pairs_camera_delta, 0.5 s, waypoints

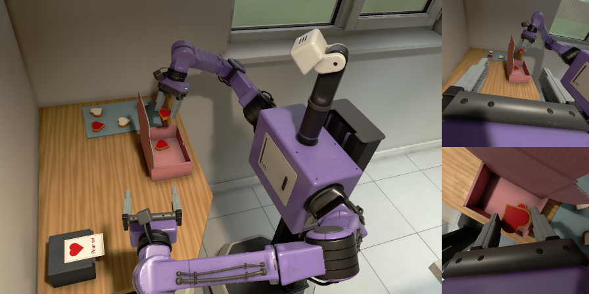R -197 -129 1258, -33 87 36, -84 -45 31, 56. L -161 112 817, -19 -64 75, 98 -5 21, 94. Base. Camera 971, 11 -72 -68

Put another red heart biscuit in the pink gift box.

R: position x=+19 y=+133 z=-19 rotation rx=+1.4 ry=-16.8 rz=-16.9 grip=-2 | L: position x=+0 y=+0 z=+0 | base forward=+0 left=+0 turn_left=+0.0
